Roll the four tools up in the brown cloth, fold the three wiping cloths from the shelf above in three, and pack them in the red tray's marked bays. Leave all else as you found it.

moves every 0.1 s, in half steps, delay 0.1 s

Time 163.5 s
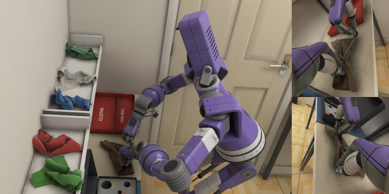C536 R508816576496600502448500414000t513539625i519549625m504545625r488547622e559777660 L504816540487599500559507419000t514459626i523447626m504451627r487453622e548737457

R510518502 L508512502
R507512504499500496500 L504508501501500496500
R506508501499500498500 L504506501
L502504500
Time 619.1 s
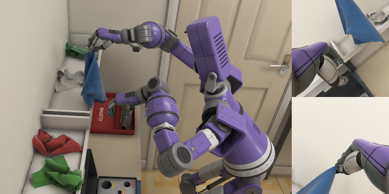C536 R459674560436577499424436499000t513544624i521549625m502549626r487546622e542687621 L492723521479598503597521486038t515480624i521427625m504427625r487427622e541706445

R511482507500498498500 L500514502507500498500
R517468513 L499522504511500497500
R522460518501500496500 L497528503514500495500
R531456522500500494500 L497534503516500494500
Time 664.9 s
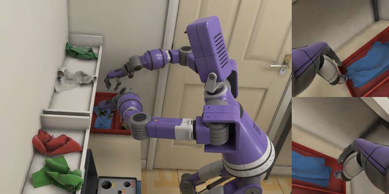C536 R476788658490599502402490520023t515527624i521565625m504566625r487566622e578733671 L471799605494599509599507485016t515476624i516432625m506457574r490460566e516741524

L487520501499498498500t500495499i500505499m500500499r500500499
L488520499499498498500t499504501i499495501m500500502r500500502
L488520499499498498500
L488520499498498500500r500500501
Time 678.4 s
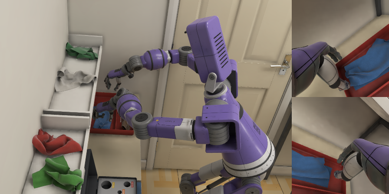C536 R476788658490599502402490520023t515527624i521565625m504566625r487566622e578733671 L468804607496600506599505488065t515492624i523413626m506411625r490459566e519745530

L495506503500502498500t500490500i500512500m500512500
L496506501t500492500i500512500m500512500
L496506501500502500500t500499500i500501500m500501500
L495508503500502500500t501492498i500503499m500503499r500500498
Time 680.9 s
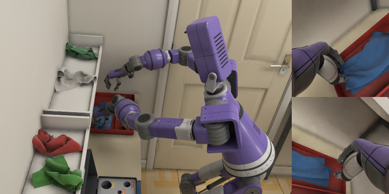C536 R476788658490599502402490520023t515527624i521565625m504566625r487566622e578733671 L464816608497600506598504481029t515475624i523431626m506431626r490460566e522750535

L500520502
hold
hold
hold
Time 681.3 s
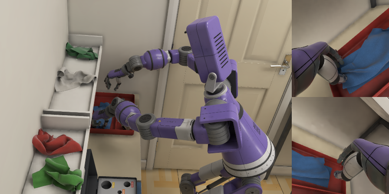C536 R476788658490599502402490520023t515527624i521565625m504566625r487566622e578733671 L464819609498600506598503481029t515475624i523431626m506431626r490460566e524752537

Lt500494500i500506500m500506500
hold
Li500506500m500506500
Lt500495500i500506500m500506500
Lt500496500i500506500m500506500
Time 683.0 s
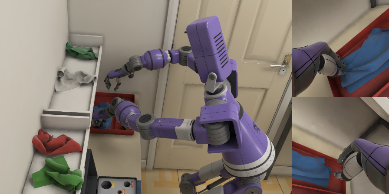C536 R476788658490599502402490520023t515527624i521565625m504566625r487566622e578733671 L464819609498600506598503481000t515459625i525450626m506453625r490460565e524752537

Lt502480492r500500497
Lr500500497
hold
Lr500500497
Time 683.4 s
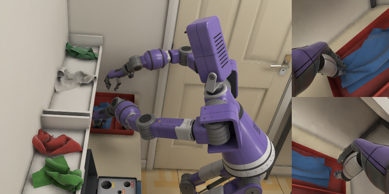C536 R476788658490599502402490520023t515527624i521565625m504566625r487566622e578733671 L464819609498600506598503481000t515459625i525451625m508454625r490460561e524752537

hold
Lr500499497
hold
Lr500499498
Lr500499499
Lr500499499
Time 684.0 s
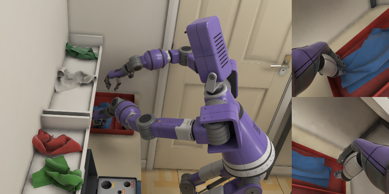C536 R476788658490599502402490520023t515527624i521565625m504566625r487566622e578733671 L464819609498600506598503481000t515459625i525451625m507454625r490458556e524752537

Lr500498499
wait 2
L502488499500500502500e492488492
L506476500
L506470500500500502500
L506472500501500502500
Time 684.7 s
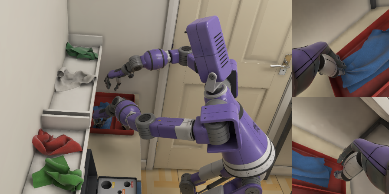C536 R476788658490599502403489520023t515527624i521565625m504566625r487566622e578733671 L465817609497600506598504481000t515459625i525451625m507454625r490457556e523750535

L506472501
L504474499
L504482501
hold
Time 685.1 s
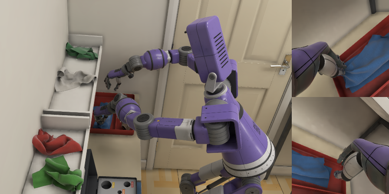C536 R476788658490599502402490520023t515527624i521565625m504566625r487566622e578733671 L466811609496600507598505481000t515459625i525451625m507454625r490457556e521748532

hold
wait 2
Rt500499500i501502500
Rt500491502i501512503m500507502r500495498
Rt500477502i502523502m501520503r501482485
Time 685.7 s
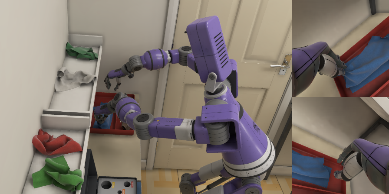C536 R476788658490599502402490520024t515527624i521567625m504566625r487566622e578733671 L466811609496600506598505481000t515459625i525451625m507454625r490457556e520748532

Rt500468500i502533499m502531502r503472463
Rt500470497i502529496m502532498r503480453
Rt500480496m502522497
Rr500501481
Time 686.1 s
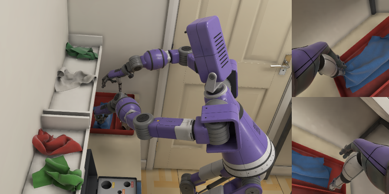C536 R476788658490599502402490520092t515494625i523602625m506599627r490538579e578733671 L466811609496600506598505481000t515459625i525451625m507454625r490457556e521748532

Rt500496499r500501493
Rr500501496
hold
Rr500500499
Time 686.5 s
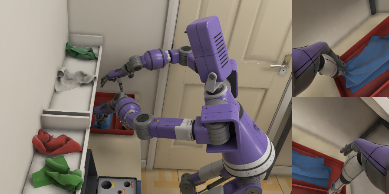C536 R476788658490599502402490520096t515487623i524606624m507606625r490540567e578733671 L466811609496600506598505481000t515459625i525451625m507454625r490457556e521748532

Rt500501500i500498501m500499500
Rt500506501i500490501m500493500 L502496500500500502500
Rt500512501i500485501m500488500 L503488503
Rt500515501i500487500m500488500 L507478504
Ri500489500m500488500 L511470507498500501500
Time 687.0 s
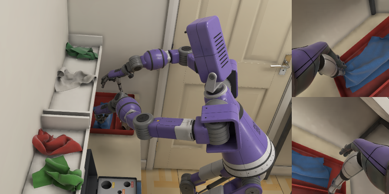C536 R476788658490599502402490520091t514492623i524596626m507599625r490540566e578733671 L466810609495600506598506481000t515459625i525451625m507454625r490457556e520747532

Ri500488500m500488500 L515462508
Ri500488500m500488500 L518456509497500503500
Rt500501498i500488500m500488500 L519456507e490472498
Rt500507500i500495500m500489500 L518454509e492472500
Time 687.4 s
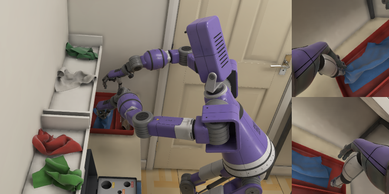C536 R476788658490599502402490520063t515504625i524581625m506584625r490540566e578733671 L469803610494600505598507481000t515459625i525451625m507454625r490457556e519744531

Rt500512500i500495500m500495500 L516454510498500501500
Rt500512500m500496500 L518454511497500503500
Rt500511500 L518456509
Rt501507499i500495499m500494499r500500499 L516454508497500503500
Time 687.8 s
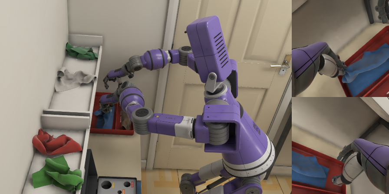C536 R476788658490599502402490520045t515514624i524574625m506575625r490540566e578733671 L473793612492600504598509481000t515459625i525451625m507454625r490457556e518739532

Rt500501500i500499500m500499500 L515454506
Rt500503500i500499500m500498500 L516452508500500502500
Rt500500501i500502501m500502501 L516452504500498502500
Rt500501500i500502500r500500501 L514454502e496470501
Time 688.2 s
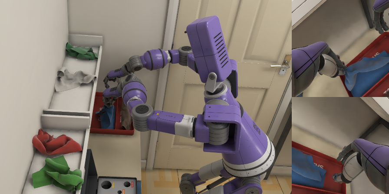C536 R476788658490599502402490520037t515520624i524571625m506571625r490540565e578733671 L476784613490599503598510481000t515459625i525451625m507454625r490457556e517735532

L512452501500498502500
Rm500501500 L509452498499498504500
L509452498
L509450498500498502500
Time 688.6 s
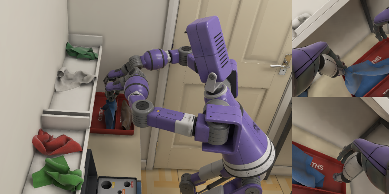C536 R476788658490599502402490520037t515521624i524573625m506573626r490540566e578733671 L478774614488599502598512482000t515459625i525451625m507454625r490457556e516730532

L509450498500498502500
L509452496500496502500
L507452496e499462496
L507452496500498502500e499452496
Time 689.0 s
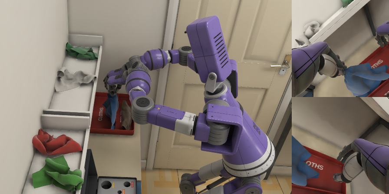C536 R476788658490599502402490520038t515521624i524573625m506573626r490540566e578733671 L480764613486599502598514484000t515459625i525451625m507454625r490457556e516725532

L507450496e500450498
L509454496500498502500e502466500
L507450496501496502500e503462497
L507452496e503454495
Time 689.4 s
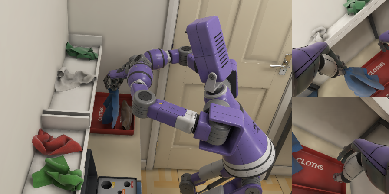C536 R476788658490599502403489520038t515521624i524573625m506573626r490540566e578733671 L482754612485599501598515485000t515459625i525451625m507454625r490457556e516716532

R501498496498498500500 L508450494500498502500e506452493
R502496490492498500500 L509452490500498502500
R504496484485496500500 L508456484500496502500e503468488
R506498477480496499500 L506462475500496502500e503458480
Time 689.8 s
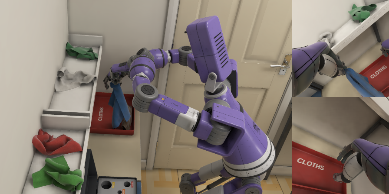C536 R476788657490599500402490519038t515521624i524573625m506573626r490540566e578733671 L483744611483599502598517487000t515459625i525451625m507454625r490457556e517708531

R507494471475494500500 L505468466500496502500e501460471
R506492467471494499500 L504474460501494502500
R509496465471494499500 L505484456500494500500
R507494465471494501500 L503484455500494500500
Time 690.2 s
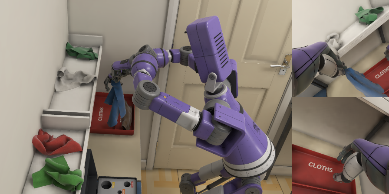C536 R478787651490598483402493517038t515521624i524573625m506573626r490540566e579733672 L484738604482598501598519490000t515459625i525451625m507454625r490457556e517701525

R509496465469492500500 L504488453
R507494465469492500500 L504490453500496502500
R509494465469492498500 L502490453500494502500
R507494463469494498500 L502490453500494502500e498490460
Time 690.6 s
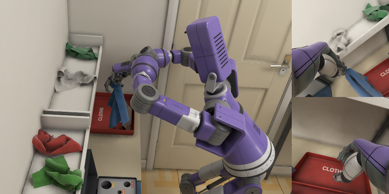C536 R479786643492592462401496513038t515521624i524573625m506573626r490540566e581735672 L485735595481598501598519494000t515459625i525451625m507454625r490457556e515700517

R507496463469494500500 L504490453500494500500e500488461
R507496463469494500500 L504490453500494500500
R509496465471492501500 L504492453
R507494465469492500500 L502490453500496502500
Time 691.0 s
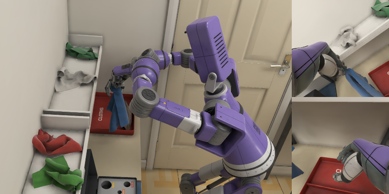C536 R481784634494582443400499509038t515521624i524573625m506573626r490540566e582738672 L486733585480598500598520498000t515459625i525451625m507454625r490457556e515698509

R507496463469492500500e499516496 L501492457500494502500
R507498463469494498500 L501492463
R507496463471494499500 L503494472498496500500
R507496463469494498500 L501496480
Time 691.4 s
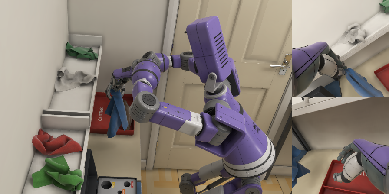C536 R483782626497568427400500504038t515521624i524573625m506573626r490540566e582741671 L486731576479598500598521501000t515459625i525451625m507454625r490457556e515698501

R506498467471494501500 L501498488
R507500471475494500500
R506498477482494499500
R504498483487496501500
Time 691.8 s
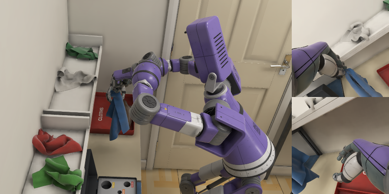C536 R484781619501553415400500499038t515521624i524573625m506573626r490540566e581747669 L486731573479598499598521502000t516459625i525451625m507454625r490457556e515698499

R501500490492498500500
hold
hold
hold
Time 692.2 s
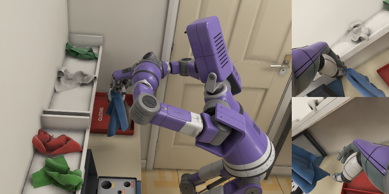C536 R485781616503547412400500497038t515521624i524573625m506573626r490540566e581749668 L486731573479598499598521502000t516459625i525451625m507454625r490457556e515698499

hold
hold
hold
hold
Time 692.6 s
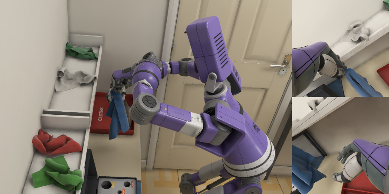C536 R485781616502547412400500497038t515521624i524573625m506573626r490540566e581749668 L486731573479598499598521502000t516459625i525451625m507454625r490457556e515698499

hold
hold
hold
hold
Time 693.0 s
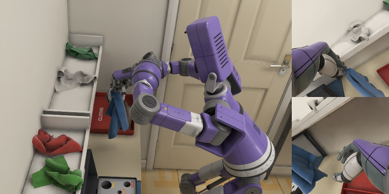C536 R485781616502547412400500497038t515521624i524573625m506573626r490540566e581749668 L486731573479598499598521502000t516459625i525451625m507454625r490457556e515698499

hold
hold
hold
hold
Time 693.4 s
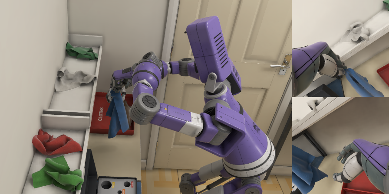C536 R485781616502547412400500497038t515521624i524573625m506573626r490540566e581749668 L486731573479598499598521502000t516459625i525451625m507454625r490457556e515698499

hold
hold
hold
hold
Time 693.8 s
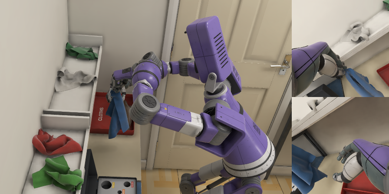C536 R485781616502547412400500497038t515521624i524573625m506573626r490540566e581749668 L486731573479598499598521502000t516459625i525451625m507454625r490457556e515698499

hold
hold
hold
hold
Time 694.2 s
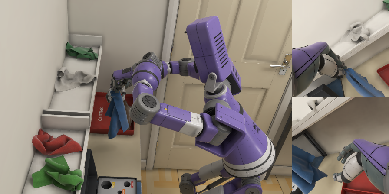C536 R485781616502547412400500497038t515521624i524573625m506573626r490540566e581749668 L486731573479598499598521502000t516459625i525451625m507454625r490457556e515698499

hold
hold
hold
hold
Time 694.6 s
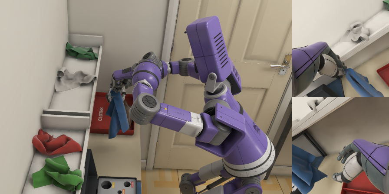C536 R485781616502547412400500497038t515521624i524573625m506573626r490540566e581749668 L486731573479598499598521502000t516459625i525451625m507454625r490457556e515698499

hold
hold
hold
hold
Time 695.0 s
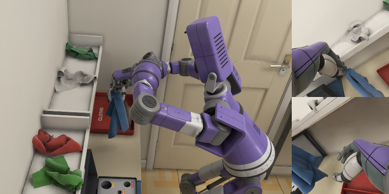C536 R485781616502547412400500497038t515521624i524573625m506573626r490540566e581749668 L486731573479598499598521502000t516459625i525451625m507454625r490457556e515698499

hold
hold
hold
R500498498t500503500i500497500m500497500 L500500500502504500500
R499496496500498500500t500504500i500499500r500500499 L500500500502508500500
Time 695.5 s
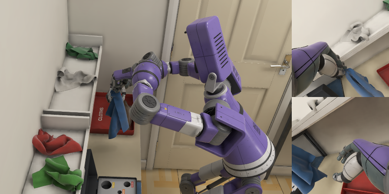C536 R485781616502547412400500497038t515521624i524573625m506573626r490540566e581749668 L486731573479598499598521501000t516459625i525451625m507454625r490457556e515698499

R497494495500494500500t501512498i499495499m500494498r500500498 L499500498500514500500
R495494495498494500500t500501500i500499500m500499500r499500500 L499498498500520500500
R496492493498492500500t500507499i500496500m500496499r500500499 L499498498500524500500
R494490490498492500500t499495501i501500501m500502501r500500501 L500500498500526500500e505502466
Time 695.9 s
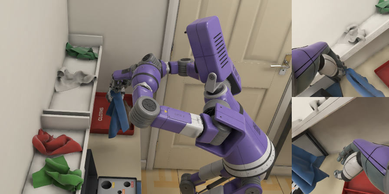C536 R484780615505546411400500494027t516528624i523570625m506569625r490540565e579749667 L486730573479598502597521491000t515459625i525451625m507454625r490457556e515699496

R494490490498492500500 L500500498500528500500
R494490490498492500500 L499500498500528500500
R494492490498490500500i500501500 L499500498502528500500
R494490490498490500500 L500500500502528499500
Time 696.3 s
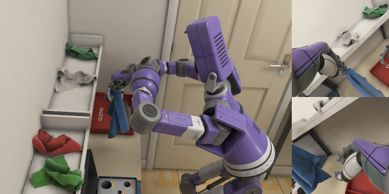C536 R483778613511545411401501488031t515524624i524569626m506570625r490540566e576750665 L486730573479598505594521472000t515459625i525451625m507454625r490457556e516700489

R494492492498492500500 L500500500500526498500
R494490492498492501500 L500500500500526500500
R494492492498492501500 L499500498500526500500
R494490490498492500500 L499500498500528500500
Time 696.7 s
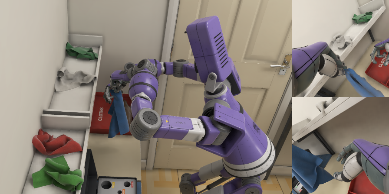C536 R482776612516544412402500482031t515524624i524570626m506570625r490540566e572750663 L486730573481598510587521455000t515459625i525451625m507454625r490457556e516703483

R494490490498492500500 L499500498500528500500
R494490492498492500500 L499500498502528500500
R494492490498490500500 L498500500502528499500
R494492492498492500500 L498500500500526498500e505510481
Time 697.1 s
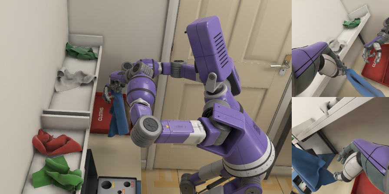C536 R481774610522542412403500476031t515524624i524570626m506570625r490540566e568750661 L486731573483598513576522439000t515459625i525451625m507454625r490457556e517706478

R494490490498492500500 L498500500500526500500
R496490493498492500500 L500500498500526500500
R496492493498492500500 L500500498500524500500
R495494495500494500500 L499500498500520500500
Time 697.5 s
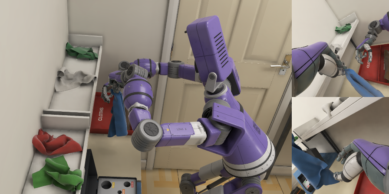C536 R480772608527541413405500470031t515524624i524570626m506570625r490540566e564749658 L486730573486598516563521425000t515459625i525451625m507454625r490457556e518709475

R495494495500496500500 L498500500500514500500
R497496495500496500500 L498500500500510498500
hold
hold
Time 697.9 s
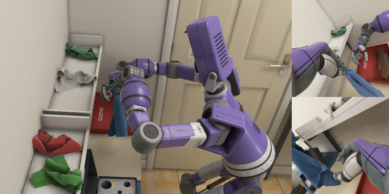C536 R480771607530541414406500467031t515524624i524570626m506570625r490540566e562749657 L486730573488598517556521420000t515459625i525451625m507454625r490457556e518710474

hold
hold
hold
hold
